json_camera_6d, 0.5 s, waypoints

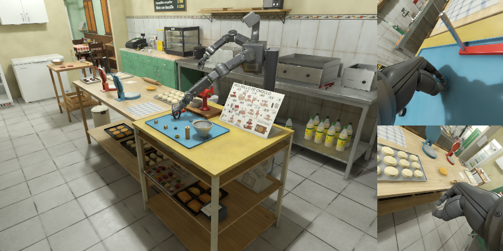R 122 -561 2464, 2 91 41, -98 -6 20, 5, tips 13 27 105, 13 52 105, 6 37 62, -8 34 55, -18 33 50. L -91 -57 1909, 3 91 42, 100 -4 2, 2, tips 13 -29 104, 13 -50 105, 6 -37 55, -8 -34 50, -18 -33 45. Base. Camera 765, -3 -91 -42
{"right": {"position": [0.122, -0.561, 2.464], "rotation": [-0.204, 0.411, -0.889, -0.979, -0.063, 0.196], "gripper": 0.005, "thumb": [0.013, 0.027, 0.105], "index": [0.013, 0.052, 0.105], "middle": [0.006, 0.037, 0.062], "ring": [-0.008, 0.034, 0.055], "little": [-0.018, 0.033, 0.050]}, "left": {"position": [-0.091, -0.057, 1.909], "rotation": [-0.037, -0.418, 0.908, 0.999, -0.041, 0.022], "gripper": 0.002, "thumb": [0.013, -0.029, 0.104], "index": [0.013, -0.050, 0.105], "middle": [0.006, -0.037, 0.055], "ring": [-0.008, -0.034, 0.050], "little": [-0.018, -0.033, 0.045]}, "base": [0.000, 0.000, 0.000]}

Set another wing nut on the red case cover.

{"right": {"position": [0.121, -0.560, 2.464], "rotation": [-0.204, 0.411, -0.889, -0.979, -0.063, 0.196], "gripper": 0.005, "thumb": [0.013, 0.027, 0.105], "index": [0.013, 0.052, 0.105], "middle": [0.006, 0.037, 0.062], "ring": [-0.008, 0.034, 0.056], "little": [-0.017, 0.033, 0.049]}, "left": {"position": [-0.092, -0.092, 1.893], "rotation": [-0.037, -0.418, 0.908, 0.999, -0.043, 0.022], "gripper": 0.000, "thumb": [0.014, -0.043, 0.099], "index": [0.015, -0.036, 0.100], "middle": [0.006, -0.037, 0.053], "ring": [-0.008, -0.035, 0.048], "little": [-0.018, -0.034, 0.043]}, "base": [0.000, 0.000, 0.000]}
